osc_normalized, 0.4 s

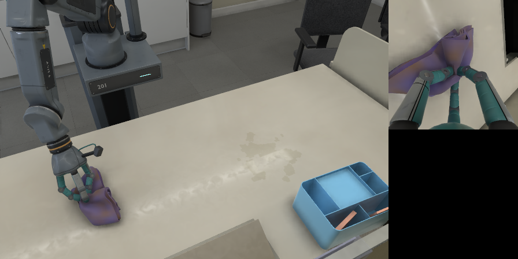R 602 -203 44, 49 10 -87, 59 -77 25, 8, tips 0 -7 145, 8 9 148, -13 11 141. Camera 1159 -114 768, -65 29 -70, 42 91 0

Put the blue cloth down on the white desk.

[-0.004, 0.002, 0.004, 0.000, 0.000, 0.000, 0.65, 0.000, -0.029, 0.033, 0.032, 0.013, 0.044, -0.020, 0.012, 0.021]
